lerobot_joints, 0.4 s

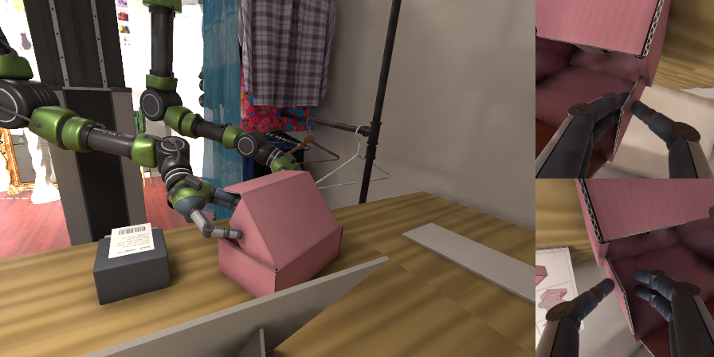R joints -50 10 69 -68 -59 -5, 564 165 923, 78 51 -36, -45 86 23, 23, tips 0 -22 146, 12 19 146, -12 19 147. L joints 29 -15 96 0 -16 -95, 530 373 925, 90 -23 -36, 15 96 -22, 0, tips 0 15 144, 12 1 144, -12 -2 145. Torso joints 742. Base. Camera 950 -77 1174, -74 59 -32, 61 79 4
{"right_j1.pos": -50.4, "right_j2.pos": 10.1, "right_j3.pos": 68.8, "right_j4.pos": -67.7, "right_j5.pos": -59.0, "right_j6.pos": -5.2, "right_grip.pos": 18, "right_thumb_x.pos": 0.0, "right_thumb_y.pos": -21.5, "right_thumb_z.pos": 145.8, "right_index_x.pos": 11.5, "right_index_y.pos": 18.7, "right_index_z.pos": 146.5, "right_middle_x.pos": -11.5, "right_middle_y.pos": 18.7, "right_middle_z.pos": 146.8, "left_j1.pos": 29.5, "left_j2.pos": -15.0, "left_j3.pos": 96.0, "left_j4.pos": 0.5, "left_j5.pos": -15.6, "left_j6.pos": -94.5, "left_grip.pos": 0, "left_thumb_x.pos": 0.0, "left_thumb_y.pos": 14.8, "left_thumb_z.pos": 143.5, "left_index_x.pos": 11.5, "left_index_y.pos": 0.8, "left_index_z.pos": 143.6, "left_middle_x.pos": -11.5, "left_middle_y.pos": -2.2, "left_middle_z.pos": 145.1, "t1.pos": 742.4, "forward.pos": 0.0, "left.pos": 0.0, "turn_left.pos": 0.0}

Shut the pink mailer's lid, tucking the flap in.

{"right_j1.pos": -52.3, "right_j2.pos": 4.0, "right_j3.pos": 77.0, "right_j4.pos": -66.7, "right_j5.pos": -61.6, "right_j6.pos": -6.6, "right_grip.pos": 20, "right_thumb_x.pos": 0.0, "right_thumb_y.pos": -22.0, "right_thumb_z.pos": 145.9, "right_index_x.pos": 11.5, "right_index_y.pos": 21.0, "right_index_z.pos": 146.4, "right_middle_x.pos": -11.5, "right_middle_y.pos": 20.9, "right_middle_z.pos": 146.9, "left_j1.pos": 29.5, "left_j2.pos": -15.0, "left_j3.pos": 95.9, "left_j4.pos": 1.2, "left_j5.pos": -15.5, "left_j6.pos": -95.3, "left_grip.pos": 0, "left_thumb_x.pos": 0.0, "left_thumb_y.pos": 2.1, "left_thumb_z.pos": 138.9, "left_index_x.pos": 11.5, "left_index_y.pos": 20.7, "left_index_z.pos": 129.7, "left_middle_x.pos": -11.5, "left_middle_y.pos": 4.8, "left_middle_z.pos": 141.8, "t1.pos": 742.3, "forward.pos": -0.1, "left.pos": 0.0, "turn_left.pos": 0.0}
